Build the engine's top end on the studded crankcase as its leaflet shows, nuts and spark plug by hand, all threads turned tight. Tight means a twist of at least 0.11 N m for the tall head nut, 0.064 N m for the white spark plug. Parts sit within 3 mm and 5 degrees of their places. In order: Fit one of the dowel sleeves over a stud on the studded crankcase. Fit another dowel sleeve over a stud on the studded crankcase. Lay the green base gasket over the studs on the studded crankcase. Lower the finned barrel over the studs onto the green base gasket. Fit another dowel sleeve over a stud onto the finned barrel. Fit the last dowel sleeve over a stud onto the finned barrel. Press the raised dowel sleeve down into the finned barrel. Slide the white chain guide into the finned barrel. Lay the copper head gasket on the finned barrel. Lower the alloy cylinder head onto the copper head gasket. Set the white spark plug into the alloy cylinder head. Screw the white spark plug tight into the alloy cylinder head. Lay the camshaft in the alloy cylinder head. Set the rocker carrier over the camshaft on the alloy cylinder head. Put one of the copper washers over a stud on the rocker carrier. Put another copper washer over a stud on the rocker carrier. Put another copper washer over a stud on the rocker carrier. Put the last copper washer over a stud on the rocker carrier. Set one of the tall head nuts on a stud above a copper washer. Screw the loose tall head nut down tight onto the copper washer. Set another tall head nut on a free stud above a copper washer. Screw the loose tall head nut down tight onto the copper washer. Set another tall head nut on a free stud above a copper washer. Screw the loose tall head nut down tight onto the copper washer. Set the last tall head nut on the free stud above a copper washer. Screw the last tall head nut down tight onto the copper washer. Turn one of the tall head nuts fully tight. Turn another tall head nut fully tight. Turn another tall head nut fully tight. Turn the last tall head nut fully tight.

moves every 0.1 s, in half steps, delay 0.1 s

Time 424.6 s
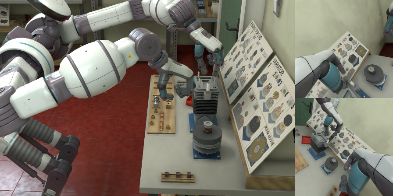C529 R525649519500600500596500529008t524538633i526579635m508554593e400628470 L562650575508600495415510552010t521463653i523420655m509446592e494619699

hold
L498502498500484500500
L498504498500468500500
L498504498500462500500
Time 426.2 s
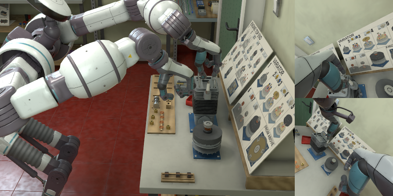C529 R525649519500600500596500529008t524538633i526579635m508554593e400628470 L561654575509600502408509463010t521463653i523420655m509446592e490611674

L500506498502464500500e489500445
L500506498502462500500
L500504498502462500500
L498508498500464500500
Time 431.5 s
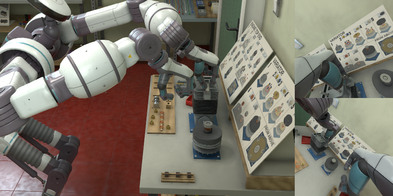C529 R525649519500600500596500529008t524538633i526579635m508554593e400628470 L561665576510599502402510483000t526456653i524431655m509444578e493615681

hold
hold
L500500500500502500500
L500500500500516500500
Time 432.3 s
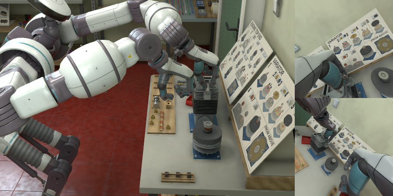C529 R525649519500600500596500529008t524538633i526579635m508554593e400628470 L561665576510599501401510495000t526456653i526430656m509444578e493616685

hold
hold
hold
L500500500500516500500
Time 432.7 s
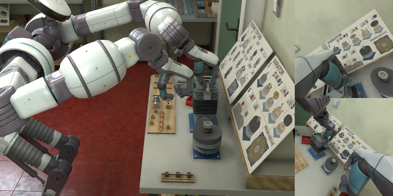C529 R525649519500600500596500529008t524538633i526579635m508554593e400628470 L561665576510599501401510495000t526456653i526430656m509444578e494616685

L502500500500528500500t496478492
L502500502500522500500
hold
L500500502
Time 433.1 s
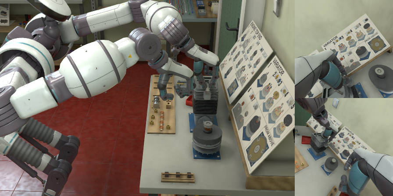C529 R525649519500600500596500529008t524538633i526579635m508554593e400628470 L561665575511599500401511509000t526456653i526431656m509444578e494618689

hold
L500500502498502500500
L500500502498516500500e500500520
L500500502500528500500
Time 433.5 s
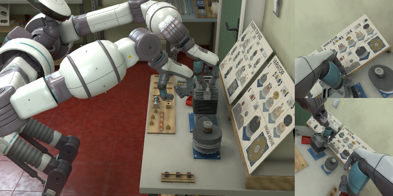C529 R525649519500600500596500529008t524538633i526579635m508554593e400628470 L561665575511599499401511511000t525456653i526431656m509444578e494618690

L501500504500522500500
hold
hold
L500500500t495479492i503524489
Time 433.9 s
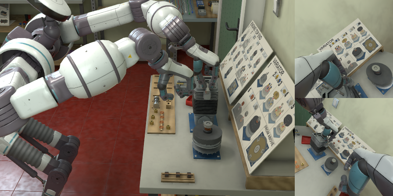C529 R525649519500600500596500529008t524538633i526579635m508554593e400628470 L561665575511599498403511523000t526455653i526431656m509444578e494619694

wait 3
Lt496482493i504521491
Lt498492498i501509497
Lt500501500i499500500
Li500499500
Lt500501500
hold
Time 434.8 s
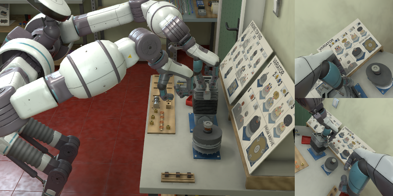C529 R525649519500600500596500529008t524538633i526579635m508554593e400628470 L561665575510599498403511523000t526457653i524428656m509444578e494619694

Lt499502500i500499500
Lt498506499i499493499m500500502
Lt497507500i499491499m500500505
Lt497505500i499494500m500501510
Lt498500500m500501506
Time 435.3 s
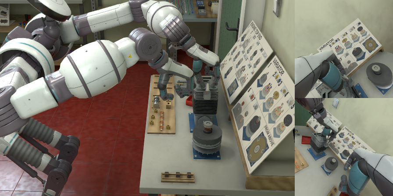C529 R525649519500600500596500529008t524538633i526579635m508554593e400628470 L561665576510599498403511523010t524463653i523421654m509445582e494619694

Li500501500
Lt499498500m500501505
hold
hold
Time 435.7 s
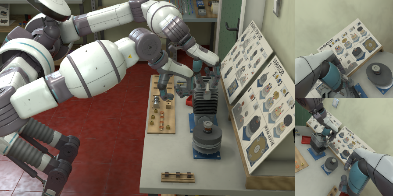C529 R525649519500600500596500529008t524538633i526579635m508554593e400628470 L561665575510599498403511523009t522462653i523421655m509446589e494619694

L500472500m499499502
L500444502m499499502
L500428502e490464492
L498434500m500500501e489462488
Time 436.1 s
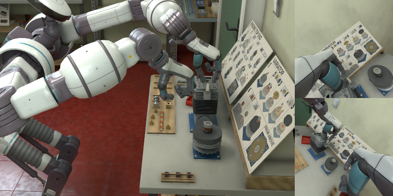C529 R525649519500600500596500529008t524538633i526579635m508554593e400628470 L561657576510599498403511523009t522462653i523421655m508446592e494617694

L500456500e493476493
Le499496496
hold
hold
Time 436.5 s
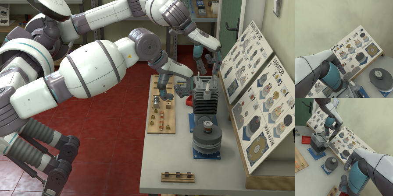C529 R525649519500600500596500529008t524538633i526579635m508554593e400628470 L561650576510599498403511523009t522462653i523421655m508446593e492612693

L483488518500498500500t500503500i500498500
L463478538500498502500t500506500i499494500
L445480560500496502500
L434494575501494504500e487486578
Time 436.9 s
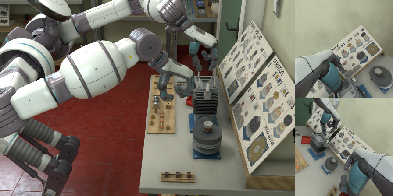C529 R525649519500600501596500529008t524538633i526579635m508554593e400628470 L556647581510599498403510522014t522466653i523418655m508446593e492611697

L431508581501492504500e485490585
L429518582501492506500e483494585
L428530580501492506500e482500581
L428536580501492506500
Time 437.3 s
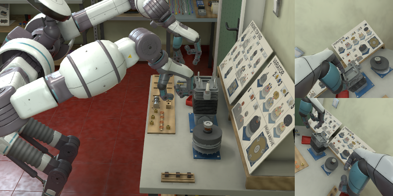C529 R525649519500600501596500529008t524538633i526579635m508554593e400628470 L541649598508600498402509516017t521468653i523416655m508446593e488609715

L430544577502492508500
L434550575502490508500
L437560572501490506500e481518565
L440568567503492505500
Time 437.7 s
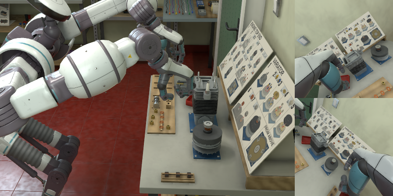C529 R525649519500600501596500529008t524538633i526579635m508554593e400628470 L526658615506600498401506509017t521468653i523416655m508446593e485612732

L445576562503492505500
L450584557501492506500e488536549
L457592550501492506500e492540540
L463596540501492506500e497544527
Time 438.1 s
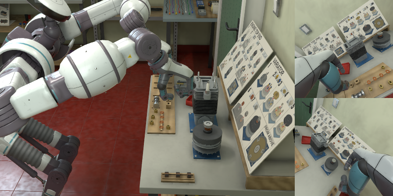C529 R525649519500600501596500529008t524538633i526579635m508554593e400628470 L514675628503600498400503504017t521468653i523416655m508446593e481619744

L473600530501492506500e503550516
L482600520501492506500e508550511
L490586510e508542500
L495564505500498502500
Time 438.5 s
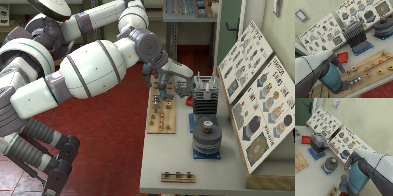C529 R525649519500600500596500529008t524538633i526579635m508554593e400628470 L508696633500600499400500498017t521468653i523416655m508446593e481629749

L496536503
L498512502
hold
hold
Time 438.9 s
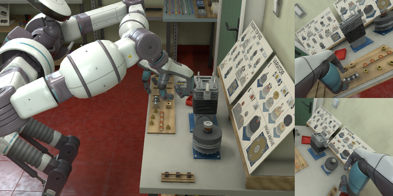C529 R525649519500600500596500529008t524538633i526579635m508554593e400628470 L508703634499600499400499498017t521468653i523416655m508446593e482634749

L506514491
L511530483
L509542484
L506546491500500498500e509522486
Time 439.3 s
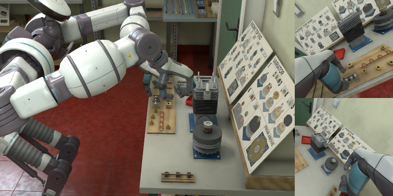C529 R525649519500600500596500529008t524538633i526579635m508554593e400628470 L509707632499600499400499498017t521468653i523416655m508446593e484636747

L503540495e506516491
L500530500
L500518500
hold
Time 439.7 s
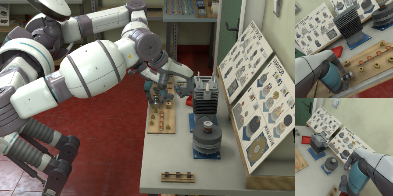C529 R525649519500600500596500529008t524538633i526579635m508554593e400628470 L510715631500600499400500498017t521468653i523416655m508446593e485640745

L500500500
hold
Lt500498500i500501500
Lt500494500i501504500
hold
Li501505500
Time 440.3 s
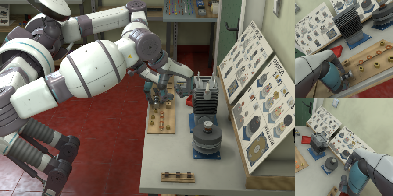C529 R525649519500600500596500529008t524538633i526579635m508554593e400628470 L510715631500600499400500498015t522466653i523417655m508446593e485641746

Lt500496500i500504500
Li500504500
Lt500496500i500504500
Lt499496500i500504500
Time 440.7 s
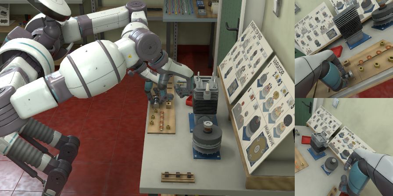C529 R525649519500600500596500529008t524538633i526579635m508554593e400628470 L510715631500600499400500498006t522461653i524422655m508446593e485641746

Lt500501500i501504500
Lt500499500i500501500
Lt501494498i501505498m500500498
Lt501488497i501510497m500501496
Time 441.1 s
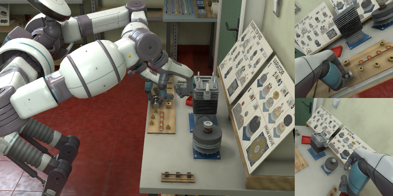C529 R525649519500600500596500529008t524538633i526579635m508554593e400628470 L510715631500600499400500498004t521460653i524425655m508446593e485641746

Lt502485495i502513495
Li502513496m500500496
Lt502485496i502513496m500500496
Lt501491498i501508498m500500496
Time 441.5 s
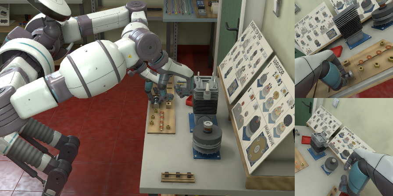C529 R525649519500600500596500529008t524538633i526579635m508554593e400628470 L510715631500600499400500498000t521457653i524427654m508446589e485641746

Lt501494499i501506499m500500496
L500496500i501506498m500500496
L500484500m500500496
L500468500t501493498m500500496
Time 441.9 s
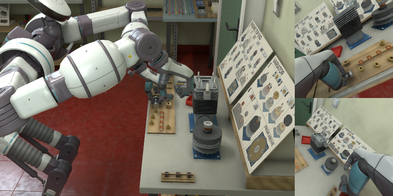C529 R525649519500600500596500529008t524538633i526579635m508554593e400628470 L510715631500600499400500498002t521458653i524426655m508446584e485641746

L502448498t501492498m500499497e496470501
L504432497e494456499
L507414494t501490497i501508498m500498499e493448495
Re500500500 L511402492t501489497i501510497e493448493
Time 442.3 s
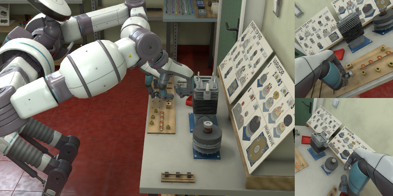C529 R525649519500600500596500529008t524538633i526579635m508554593e400628470 L510705631500600499400500498002t521458653i524426655m509445580e484635746

L518394486t502487496i502512496e493444487
L527394480t502486496i502514496e496446480
L534398475t502485495i502515495e499448474
L539400470e501452467
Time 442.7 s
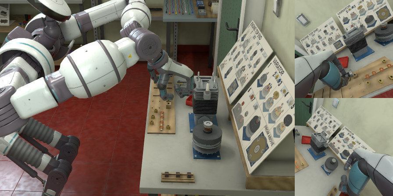C529 R525649519500600500596500529008t524538633i526579635m508554593e400628470 L515680627500600499400500498002t521457653i524427655m509444579e483621742

L546406464e506458458
L553414461500498500500t502485495e507462456
L562420455e509462445
L567430450e512468438
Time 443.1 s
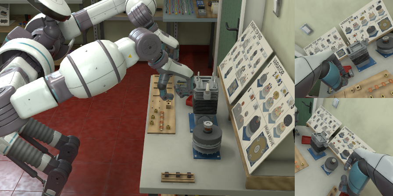C529 R525649519500600500596500529008t524538633i526579635m508554593e400628470 L524663621499600499400499497002t521457653i524427655m509444579e484614735

L572438445e515478434
L576448442e516482427
L582464441e517488421
L585476438e516494419
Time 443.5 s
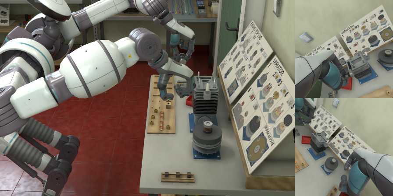C529 R525649519500600500596500529008t524538633i526579635m508554593e400628470 L540649609499600499400499497002t521457653i524427655m509444579e487608721

L583502438e519510421
L576528444e518520429
L557552460e517530452
L536562476e514532477
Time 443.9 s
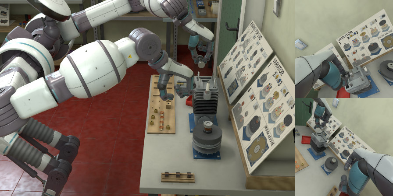C529 R525649519500600500596500529008t524538633i526579635m508554593e400628470 L559650595499600500400499497002t521457653i524427655m509444579e491611701

L514562491
L504550499
L498530500
hold
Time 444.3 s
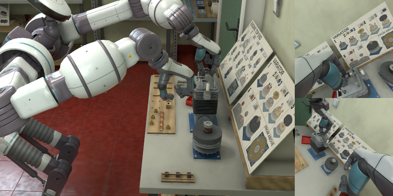C529 R525649519500600500596500529008t524538633i526579635m508554593e400628470 L562661593500600499400499497002t521457653i524427655m509444579e493616700

hold
hold
L500500502
L500504502
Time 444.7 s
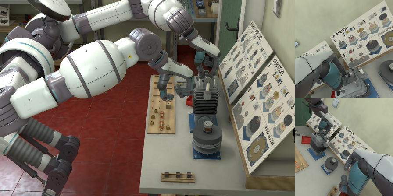C529 R525649519500600500596500529008t524538633i526579635m508554593e400628470 L562662592500600499400500497002t521457653i524427655m509444579e493617700

L500508500
L500510500
L500510500
L500510500
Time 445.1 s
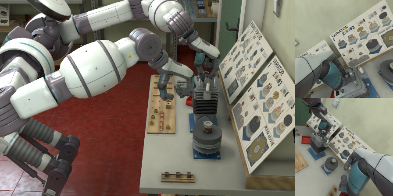C529 R525649519500600500596500529008t524538633i526579635m508554593e400628470 L562664592500600499400500497002t521457653i524427655m509444579e494617701

L500510500
L500510500
L498510500
L498508500
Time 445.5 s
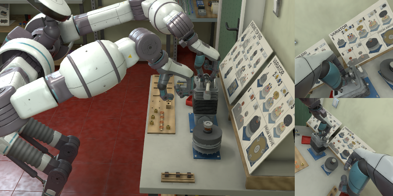C529 R525649519500600500596500529008t524538633i526579635m508554593e400628470 L562667592500600499400500497002t521457653i524427655m509444579e494619701

L500504500
L500502500
hold
hold
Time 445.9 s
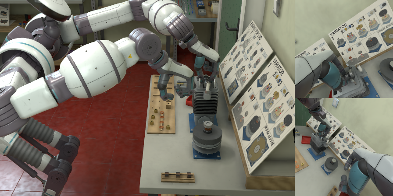C529 R525649519500600500596500529008t524538633i526579635m508554593e400628470 L562668592500600499400500497002t521457653i524427655m509444579e494620701

Lt502487496i502512496
Lt501495499i501505499
Lt500501500i500499500
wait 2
Lt500502500i500498500m500500501
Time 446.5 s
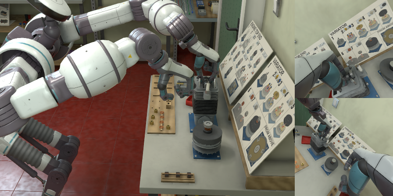C529 R525649519500600500596500529008t524538633i526579635m508554593e400628470 L562668593500600499400500497003t521458653i524426655m509444579e494620701

Lt500506500i499494500m500502505
Lt500509500i499491500m500504507
Li499493500m500500506
Lm500500504
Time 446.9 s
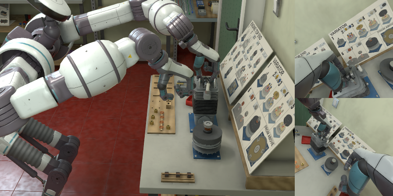C529 R525649519500600500596500529008t524538633i526579635m508554593e400628470 L562668593500600499400500497010t521463653i523421655m509446584e494620701

Lm500500503
L500486500m500500503e496488501
L500468500m500500503e493476497
L500450500m500500503
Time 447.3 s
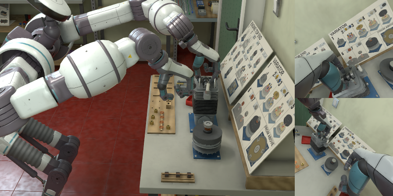C529 R525649519500600500596500529008t524538633i526579635m508554593e400628470 L562667593500600499400500497016t521467653i523417655m509446588e494619701

L500442500m500500503
L500444500
L500452500m500499502
L500472500
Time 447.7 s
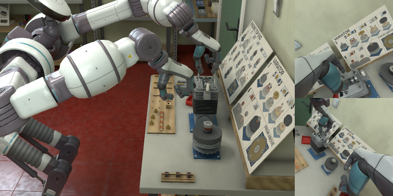C529 R525649519500600500596500529008t524538633i526579635m508554593e400628470 L562655593500600499400500497016t521467653i523417655m509446592e492613700

L500488500500502500500
hold
hold
hold
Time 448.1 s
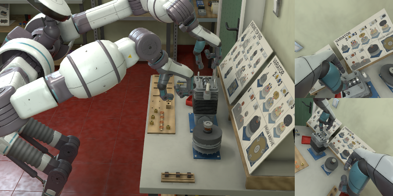C529 R525649519500600500596500529008t524538633i526579635m508554593e400628470 L562652593500600499400500497016t521467653i523417655m509446593e492612700

Lt500503501i500495501m500500503
Lt500515503i500485503m499497520
Lt500530502i502467501m497474547
Lt501535500i506462498m496447554
Lt500531496i507472496m498436538
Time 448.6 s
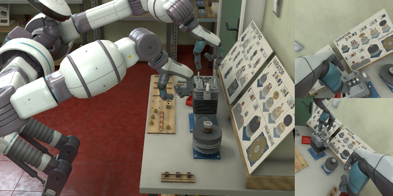C529 R525649519500600500596500529008t524538633i526579635m508554593e400628470 L562652593500600499400500497042t521482656i523399658m507441617e492612700

Lt500519496i505486497m500450514
Lm501474501
Lm501489499
hold
